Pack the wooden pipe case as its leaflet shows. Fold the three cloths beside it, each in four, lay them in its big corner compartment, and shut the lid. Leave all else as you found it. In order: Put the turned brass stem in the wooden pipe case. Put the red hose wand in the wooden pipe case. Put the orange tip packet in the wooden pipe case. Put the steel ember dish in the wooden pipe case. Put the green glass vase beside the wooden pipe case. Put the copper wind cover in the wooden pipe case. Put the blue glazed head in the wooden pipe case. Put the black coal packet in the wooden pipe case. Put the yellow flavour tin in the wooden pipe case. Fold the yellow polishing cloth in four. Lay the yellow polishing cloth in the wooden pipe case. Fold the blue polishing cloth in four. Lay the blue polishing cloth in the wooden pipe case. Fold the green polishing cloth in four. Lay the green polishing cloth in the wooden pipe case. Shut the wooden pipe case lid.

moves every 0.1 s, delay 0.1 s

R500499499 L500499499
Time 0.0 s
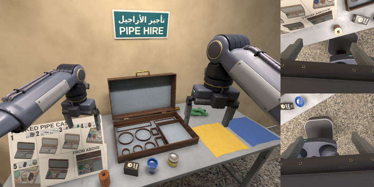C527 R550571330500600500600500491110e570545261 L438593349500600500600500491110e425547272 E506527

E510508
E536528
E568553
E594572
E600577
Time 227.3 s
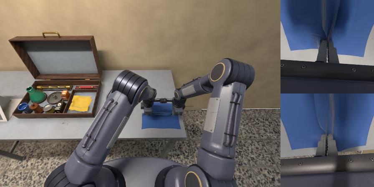C552 R554695356500600500500500600003e567568318 L508695356500600500500500400003e489575311 E500552

R499476501 L499476501499500500500
R499475502 L499475502
R499476503 L498475504
R498477505 L498476505
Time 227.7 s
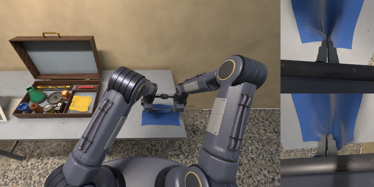C552 R554685356500600500500500600003e568562313 L508686357499600499500499400003e487569308 E500552

R498477507 L498477507
R498477508 L498478508
R497478510 L497478510
R496479512 L496479512
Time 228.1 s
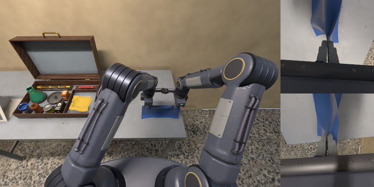C552 R554675360500600500500500600003e569557309 L508675360499600499500499400003e483564306 E500552

R495483515 L495484515e497501503
R495487518 L494488518e498506506
R494493521 L493493521
R494497522 L493497522
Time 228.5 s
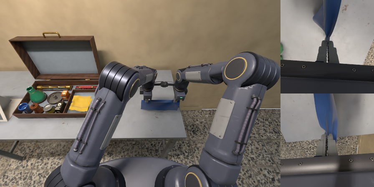C552 R552669366500600500500500600003e568557309 L506669366499600499500499400003e482564307 E500552

R494498522 L493499522
R494499522 L494499522
R494499520 L494499520
R495499518 L494499517
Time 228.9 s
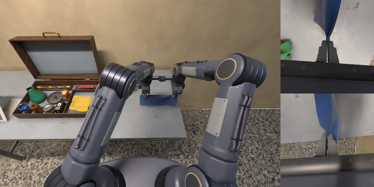C552 R550668375500600500500500600003e566562314 L504668375499600499500499400003e480569312 E500552

R496498514 L495499514
R497499511 L496498512
R497499508 L497499508
R498499506 L498499506
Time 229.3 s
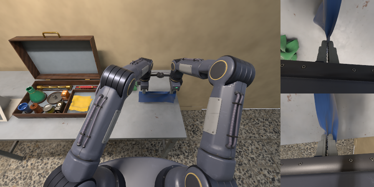C552 R548668381500600500500500600003e564566317 L502668382499600499500499400003e479574316 E500552

hold
hold
hold
hold
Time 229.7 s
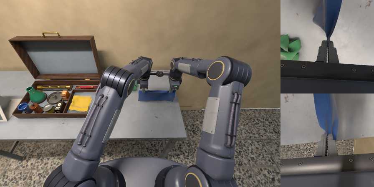C552 R548668383500600500500500600003e563567318 L502668384499600499500499400003e479575317 E500552

hold
hold
hold
hold
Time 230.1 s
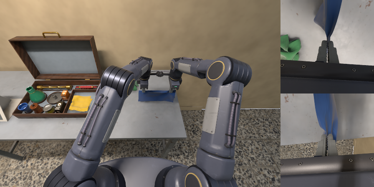C552 R548668383500600500500500600003e563567318 L502668384499600499500499400003e479575317 E500552

hold
hold
hold
hold
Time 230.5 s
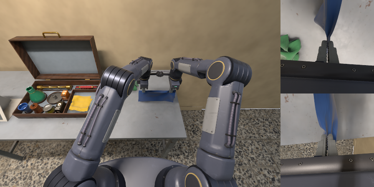C552 R548668383500600500500500600003e563567318 L502668384499600499500499400003e479575317 E500552

hold
hold
hold
hold
hold
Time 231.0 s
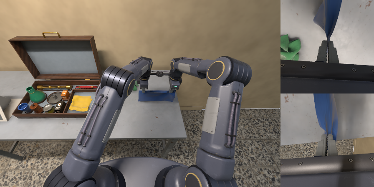C552 R548668383500600500500500600003e563567318 L502668384499600499500499400003e479575317 E500552

hold
R499501497 L499501496
R499504493501500500500 L499504493501500500500
R500506489502500500500 L499506489502500500500
R500508487502500500500 L499507487503500499500
R499510484503500500500 L500509484503500499500
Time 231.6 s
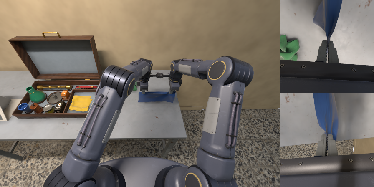C552 R548669381500600501500499600003e564566317 L502670381499600500500500400003e479574315 E500552

R499511483503500500500 L499511483503500500500
R499511482503500500500 L499511482504500500500
R500512483503500500500 L500511482504500500500
R500512483504500500500 L500512483504500500500
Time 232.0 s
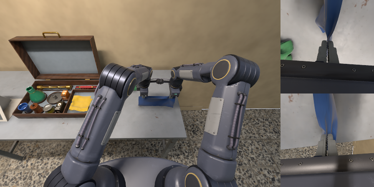C552 R548674375500600505500495600003e565563315 L502674375500600505500505400003e480569312 E500552

R500512483504500500500 L500512483504500500500e509496492
R499511483504500500500 L499512483504500500500e509496492
R499512482504500499500 L499512482504500500500e509496492
R499512483505500500500 L499512483504500500500
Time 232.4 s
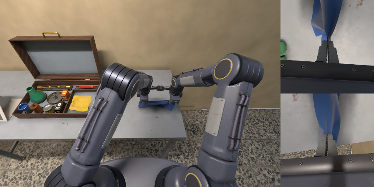C552 R548680368499599510500490599003e564561314 L502680368500599511500511401003e483567309 E500552

R500511483505500500500 L499511483504500500500
R500511483505500500500 L499512483505500500500
R499511483504500500500 L499512483505500500500
R499512483504500500500 L499512483505500500500
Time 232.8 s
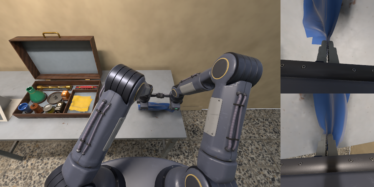C552 R548685361499598517500483598003e561560313 L502685362500599517501517401003e487566305 E500552

R500513483505500499500 L500512483504500500500
R500513483505500499500 L500512483505500500500
R499512483505500500500 L499512483505500500500
R499510485504500500500 L499510485504500500500
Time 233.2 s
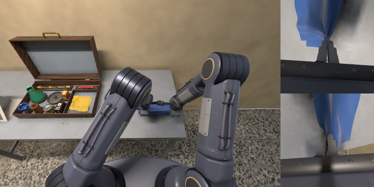C552 R548691355500597524500476597003e553560315 L502690355500597524500524403003e492566302 E500552

R500510486504500500500 L499509486504500500500
R500508489503500500500 L500508489503500500500
R500506490503500500500 L499507490503500500500
R500504493 L499504493
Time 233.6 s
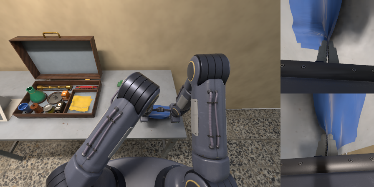C552 R548695349499596529500471596003e543562317 L502695350500596529500529404003e497568299 E500552

R499503494502500499500 L499503495
L500502497501500500500
hold
hold
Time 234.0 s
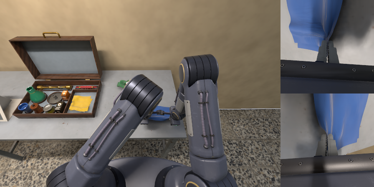C552 R548696348500595531500469595003e539564317 L502696348500595531500531405003e498569298 E500552

hold
L499499499
R500499499500500500520 L499499499500500500519
hold
hold
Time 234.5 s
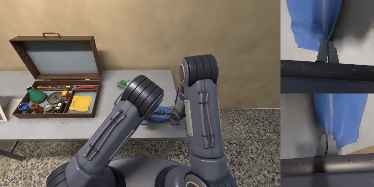C552 R548696348500595531500469595003e539564317 L502696348500595531500531405003e499569298 E500552

hold
hold
hold
hold
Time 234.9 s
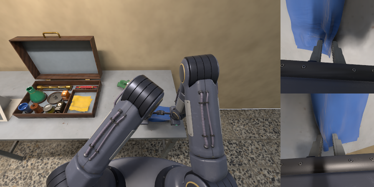C552 R548696348500595531500469595023e539564317 L502696348500595531500531405022e499569298 E500552

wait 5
R499492497 L499491497
R499484494500500500503 L500482494499500500505
R502473494499501500500 L501473494497497500500
R506468496496501500512 L501470496495494499514
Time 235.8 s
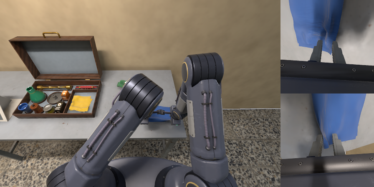C552 R548692346500595531500469595024e540561315 L503692346500595530501530405022e498566296 E500552

R514464503492502501500 L501471501491491498500
R521464510488503501508 L502476504489489498507
R524466514488504500500e559494476 L502481506489489498500
R520470512489503500504e534498484 L502484506490491498505
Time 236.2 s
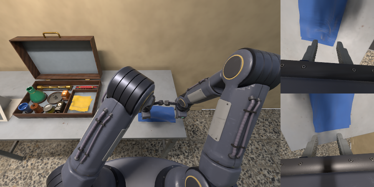C552 R555678349500598519503481598043e562551304 L503681347499598518514518403043e491559295 E500552

R514476508490502501500e519500491 L500487505491492498500
R512480507492502501503 L500489504493493499500e497502505
R510485505494501500500 L501492502495495499500
R507488503496501500500 L501494501496497499500
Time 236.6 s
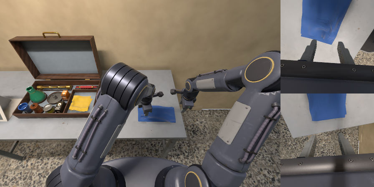C552 R561668353499600506507494600050e573550299 L504676350499600506525506403048e488558297 E500552

L499496500498498500500
R500497500 L499498500500499500503
R499499499
L499500499
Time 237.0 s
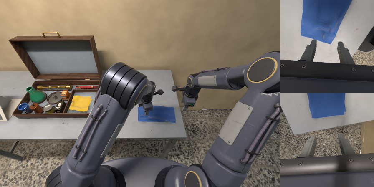C552 R563666354499600504507496600050e574550299 L504675350500600504528504404048e487558298 E500552

hold
L499500499500500500503
hold
hold
R501499499500501500500 L501500500500497500500
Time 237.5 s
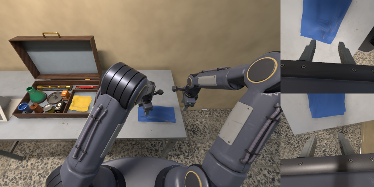C552 R563666354499600504507496600050e574550299 L504675350500600504528504404051e487558298 E500552

R502498498500502500500 L503501500500494500500
R504496498500503500500 L505502501500490500500
R505495497499504500500 L506502501499487499500
R506494496499505500500 L508503502499485499500
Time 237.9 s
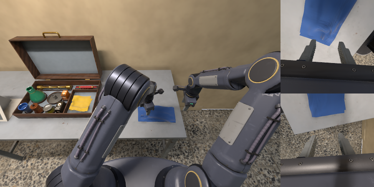C552 R564665353499600503510497599050e574550298 L506676351499600503538503407051e489559298 E500552

R507494496500506499500 L509504503500484500500
R507494496500506499500 L509505503500483500500
R507494496500506500500 L510504502500482499500
R507494497499506500500 L509504503500482499500
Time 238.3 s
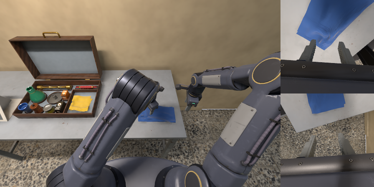C552 R567663352500600503518497598050e575548296 L510678352499600502558502419051e493563297 E500552

R507494496499505500500 L509504503500483500503
R507494496500505500500 L509504503499483500500e514513499
R507494496500506500500 L510504502499483499500
R507494496500506500500 L510504502500483499500
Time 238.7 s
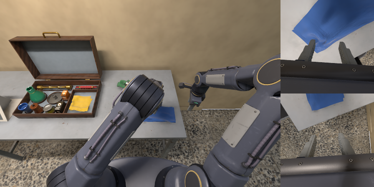C552 R570661351500600502526498597050e576548294 L514680354499600501577502436054e498567297 E500552

R507494497499505500500 L509504503500482499500
R507494496499505500500 L509504503500482500500
R507494496500506500500 L509505503499483500500
R507494496500506500500 L510505503500483499500
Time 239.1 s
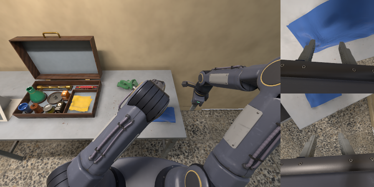C552 R574659350500600501534499594050e576547292 L518682355499600500590501457054e502572297 E500552

R507494496500506500500 L509506503500482499500
R507494497499505500500 L509508503500483500500
R507494496499505500500 L508511503500483500500
R506494497500505499500 L507515503500484499500
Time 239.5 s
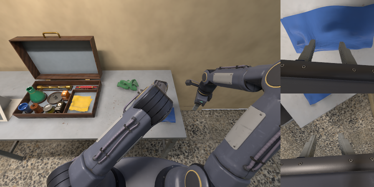C552 R577657349500600500542500591050e577546290 L523686357500600500599500484054e506579297 E500552

R505495496500505499500 L505518503500487499500
R503496497500504500500 L503522501500491500500e507522505
R503496497499503500500 L502523500500495500500e506521504
R503497498500502500500 L501520500e504517504
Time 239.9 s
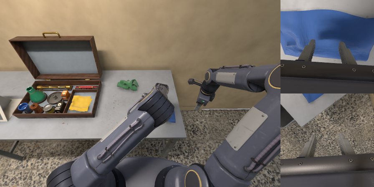C552 R579655348500600500547500588050e577545289 L525693358500600500600500498054e508584299 E500552

R501497499500501500500 L499513500
R500498499500501500500 L499507499
hold
hold
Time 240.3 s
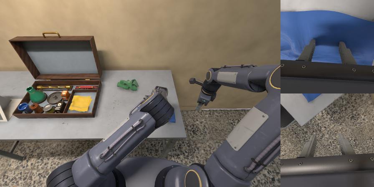C552 R580655348500600500549500587050e577545288 L525698358500600500600500499054e509589300 E500552

hold
L499500499
L499501499
L499503499
L499503499
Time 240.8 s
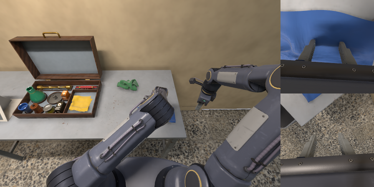C552 R580655348500600500549500587050e577545288 L525699358500600500600500499054e509590300 E500552

L499503499
L499503499
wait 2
L499503499500499500496
hold
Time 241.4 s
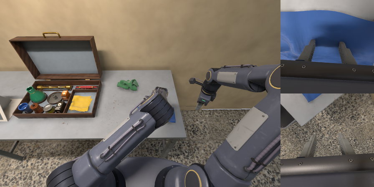C552 R580655348500600500549500587050e577545289 L525700359500600500600500499054e510590300 E500552

L499503499500500500496
hold
L498502499
hold
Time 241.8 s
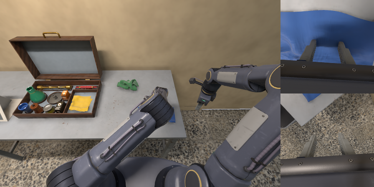C552 R580655348500600500549500587050e577545289 L525700359500600500600500499050e510590300 E500552

L498503499500500500494
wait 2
L498502498
L498502498500500500495
hold
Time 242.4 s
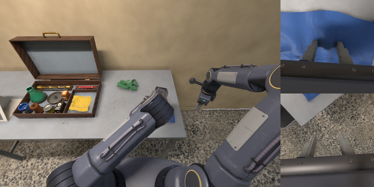C552 R580655348500600500549500587050e577545289 L525700359500600500600500499044e510590300 E500552

L499503499
hold
L498503499500499500495
hold
L498502498
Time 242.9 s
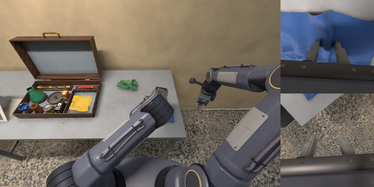C552 R580655348500600500549500587050e577545289 L525700359500600500600500499034e510590300 E500552

hold
L498503498500500500494
hold
hold
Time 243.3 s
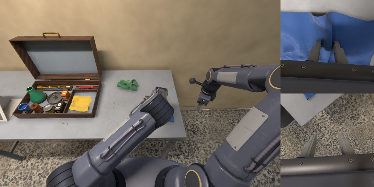C552 R580655348500600500549500587050e577545289 L525700359500600500600500499029e510590300 E500552

hold
L499503498500500500495
hold
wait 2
L498502499499500500495
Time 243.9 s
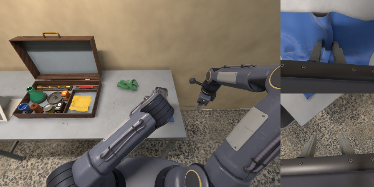C552 R580655348500600500549500587050e577545288 L525700359500600500600500499024e510590300 E500552

hold
L499503499
hold
L498503498500500500494
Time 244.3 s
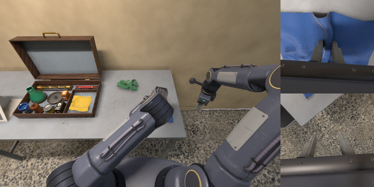C552 R580655348500600500549500587050e577545288 L525700359500600500600500499019e509590301 E500552

hold
hold
hold
L499502498500500500493
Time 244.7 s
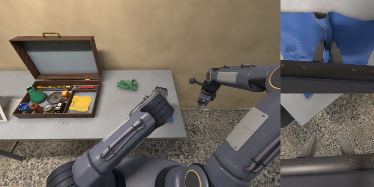C552 R580655348500600500549500587050e577545289 L525700359500600500600500499014e509590301 E500552

L499503498500500500493
L499503498500500500495
L498503498500500500495
L498503498500500500495
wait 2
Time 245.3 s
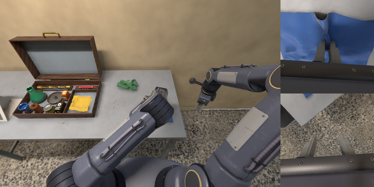C552 R580655348500600500549500587050e577545288 L525700359500600500600500499010e509590300 E500552

L499502499
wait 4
L499496499
L499492498
L499485498
R499499498 L499478499500499500500
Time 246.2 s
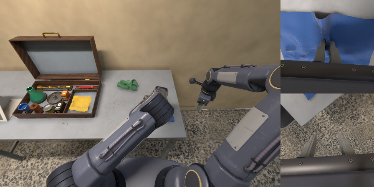C552 R580655348500600500549500587050e577545288 L525697358500600500600500499009e509588299 E500552

L498472500
L497470499
L496470500
L496470501
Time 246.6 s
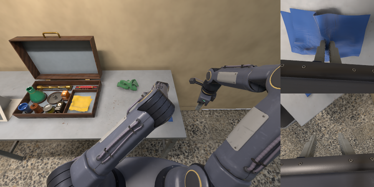C552 R580655347500600500549500587050e577545288 L524687358500600500600500500009e508582298 E500552

L494471501
L493470501e495485495
L492471501e495487495
L492471502e493486496
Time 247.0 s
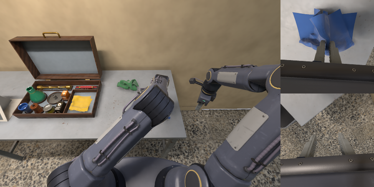C552 R580655347500600500549500587050e577545288 L522673359500600500600500500009e505573294 E500552

L490472503e492486498
L488472503e491486498
L484474504e490487499
L481478504e489488501
